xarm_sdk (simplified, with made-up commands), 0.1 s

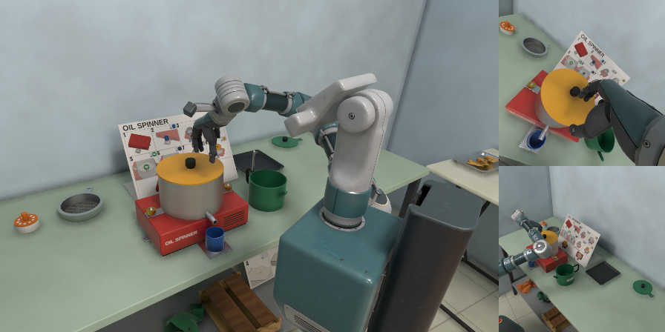R 501 -117 1075, 1 -2 -100, 96 -30 2, 60, tips 15 9 124, 23 84 125, 7 85 126, -10 40 66, -21 39 60. Base. Camera -97 503 1488, 52 -72 -46, -79 -60 6
arm.set_servo_cartesian([501.2, -116.7, 1075.1, 179.1, 0.7, 72.8])
arm.set_gripper_position(532)
arm.move_thumb(15.3, 9.2, 124.4)
arm.move_index(23.4, 84.0, 125.5)
arm.move_middle(6.7, 84.6, 125.5)
arm.move_ring(-9.7, 39.9, 66.3)
arm.move_little(-21.1, 39.0, 59.8)
base.move(0.0, 0.0, 0.0)

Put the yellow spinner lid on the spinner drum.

arm.set_servo_cartesian([466.7, -109.4, 1081.8, 179.5, 0.9, 72.8])
arm.set_gripper_position(529)
arm.move_thumb(15.4, 8.9, 124.4)
arm.move_index(23.4, 84.2, 125.5)
arm.move_middle(6.7, 84.9, 125.5)
arm.move_ring(-9.7, 40.0, 66.3)
arm.move_little(-20.9, 38.9, 59.8)
base.move(0.0, -0.1, 0.0)
